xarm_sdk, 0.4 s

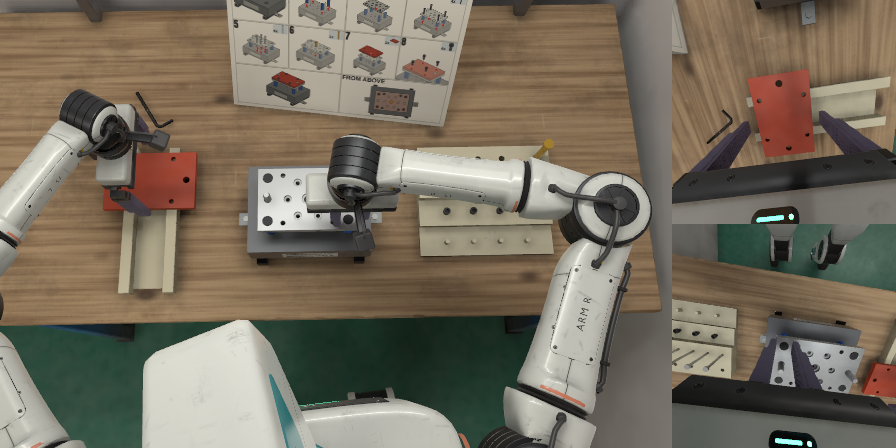R 427 -101 146, 0 0 -100, 9 100 0, 28. L 573 255 65, 0 0 -100, -100 10 0, 128. Base. Camera 178 -46 1104, 25 -3 -97, -12 -99 1
right.set_servo_cartesian([427.5, -101.5, 146.5, 179.8, 0.1, 174.6])
right.set_gripper_position(187)
left.set_servo_cartesian([572.5, 255.4, 64.5, -179.8, -0.1, -95.5])
left.set_gripper_position(849)
base.move(0.0, 0.0, 0.0)

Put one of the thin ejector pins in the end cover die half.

right.set_servo_cartesian([427.5, -101.5, 152.6, 179.8, 0.1, 174.6])
right.set_gripper_position(199)
